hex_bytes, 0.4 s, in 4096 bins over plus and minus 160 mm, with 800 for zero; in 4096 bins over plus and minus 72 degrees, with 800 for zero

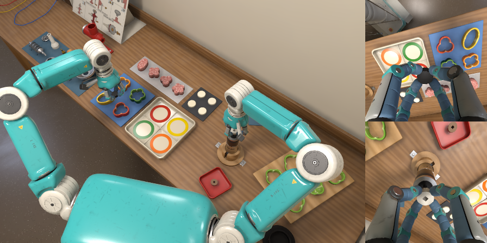R 123 960 527, 0 100 0, -74 0 67, 20, tips 0 -18 123, 17 0 123, 0 16 124, -17 0 124. L -314 916 676, 0 100 1, -98 0 20, 20, tips 0 15 123, 17 0 122, 0 -18 123, -16 0 123. Base. Camera 1166, -5 86 51, 100 6 0

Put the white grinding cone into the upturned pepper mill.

803800871800800800F5B8008008008008008007F38017FF800800800800800800800800800F65800800800800800800800800800800800800800800800
